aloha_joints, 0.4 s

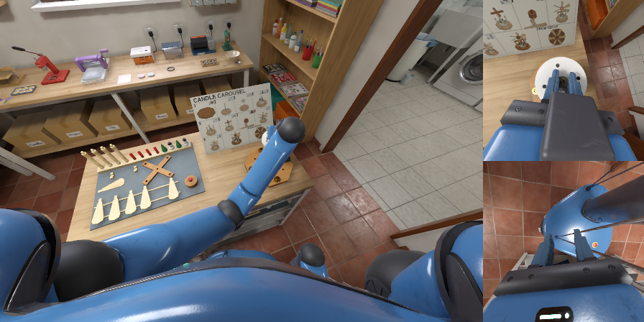R joints 1 -46 132 0 -106 -40, 83 -216 697, -34 1 -94, -58 79 22, 40. L joints -44 37 99 -28 -102 29, 585 -128 1011, 66 0 -75, -1 -100 -1, 20. Torso joints 582. Base. Camera 103 2 1498, 58 2 -82, 3 -100 0
[-0.765, 0.645, 1.721, -0.487, -1.775, 0.504, 0.21, 0.025, -0.802, 2.298, -0.001, -1.843, -0.691, 0.42, 0.582, 0.000, 0.000, 0.000]

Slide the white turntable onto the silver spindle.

[-0.766, 0.608, 1.709, -0.484, -1.733, 0.528, 0.00, 0.024, -0.802, 2.298, -0.001, -1.843, -0.689, 0.42, 0.582, 0.000, 0.000, 0.000]
